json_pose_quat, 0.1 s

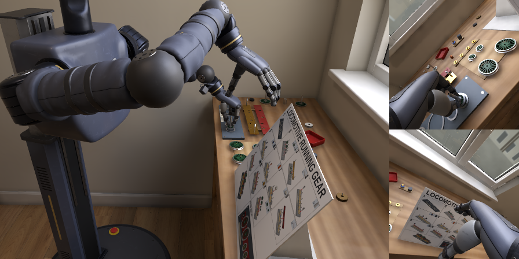R 506 50 1089, 0 0 -100, 100 0 0, 96, tips 15 -12 123, 21 106 124, 4 106 125, -13 107 122, -28 104 102. L 393 423 804, 6 0 -100, -100 -2 -6, 0, tips 16 -38 124, 17 -55 126, 6 -45 63, -10 -43 56, -22 -42 51. Base. Camera 594 -732 1418, -26 83 -49, 95 30 1
{"right": {"position": [0.506, 0.050, 1.089], "rotation": [0.000, -0.707, -0.707, 0.000], "gripper": 0.096, "thumb": [0.015, -0.012, 0.123], "index": [0.021, 0.106, 0.124], "middle": [0.004, 0.106, 0.125], "ring": [-0.013, 0.107, 0.122], "little": [-0.028, 0.104, 0.102]}, "left": {"position": [0.393, 0.423, 0.804], "rotation": [0.021, -0.714, 0.700, -0.021], "gripper": 0.000, "thumb": [0.016, -0.038, 0.124], "index": [0.017, -0.055, 0.126], "middle": [0.006, -0.045, 0.063], "ring": [-0.010, -0.043, 0.056], "little": [-0.022, -0.042, 0.051]}, "base": [0.000, 0.000, 0.000]}

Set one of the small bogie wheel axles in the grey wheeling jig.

{"left": {"position": [0.394, 0.423, 0.800], "rotation": [0.023, -0.714, 0.699, -0.024], "thumb": [0.017, -0.046, 0.121], "index": [0.018, -0.047, 0.123], "ring": [-0.010, -0.044, 0.056], "little": [-0.021, -0.041, 0.051]}}
